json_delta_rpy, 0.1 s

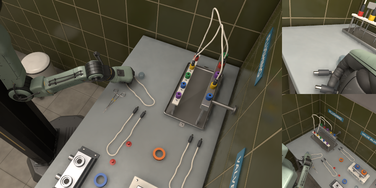R 477 129 859, -4 37 -93, 100 9 0, 1, tips 23 40 127, 25 68 129, 8 52 88, -13 48 78. Base. Camera 521 -584 1770, 4 55 -83, 100 -7 0

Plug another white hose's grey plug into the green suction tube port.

{"arm": {"position": {"x": -0.3, "y": 0.0, "z": 2.0}, "rotation": {"roll": 0.0, "pitch": 0.0, "yaw": 5.2}, "grip": 0.00, "thumb": {"thumb_x": -0.5, "thumb_y": -1.9, "thumb_z": 2.0}, "index": {"index_x": -0.7, "index_y": 1.5, "index_z": 2.9}, "middle": {"middle_x": 0.0, "middle_y": 0.0, "middle_z": -1.3}, "ring": {"ring_x": 0.0, "ring_y": 0.0, "ring_z": -1.3}}}
